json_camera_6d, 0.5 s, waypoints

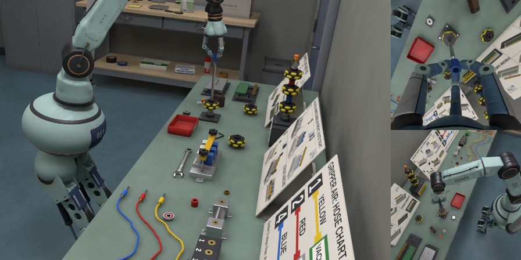R 90 -320 1813, 6 90 44, 99 -1 -10, 15, tips 0 -17 146, 14 8 146, -13 6 146. Base. Camera 755, 8 -91 -42
{"arm": {"position": [0.090, -0.320, 1.813], "rotation": [0.084, -0.440, 0.894, 0.995, -0.015, -0.100], "gripper": 0.015, "thumb": [0.000, -0.017, 0.146], "index": [0.014, 0.008, 0.146], "middle": [-0.013, 0.006, 0.146]}, "base": [0.000, 0.000, 0.000]}

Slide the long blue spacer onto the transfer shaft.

{"arm": {"position": [0.088, -0.299, 1.821], "rotation": [0.083, -0.440, 0.894, 0.995, -0.015, -0.100], "gripper": 0.000, "thumb": [0.000, -0.003, 0.139], "index": [0.001, -0.003, 0.138], "middle": [-0.002, -0.003, 0.139]}, "base": [0.000, 0.000, 0.000]}
